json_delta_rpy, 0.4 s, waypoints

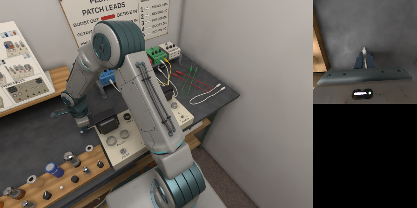R 503 222 14, -1 18 -98, 100 7 0, 11. Base. Head -30 50. Camera -10 111 665, 56 -32 -76, -50 -87 0

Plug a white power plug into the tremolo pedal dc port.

{"arm": {"position": {"x": 3.3, "y": -7.4, "z": 48.8}, "rotation": {"roll": 0.1, "pitch": 0.2, "yaw": -4.4}, "grip": 0.00}}
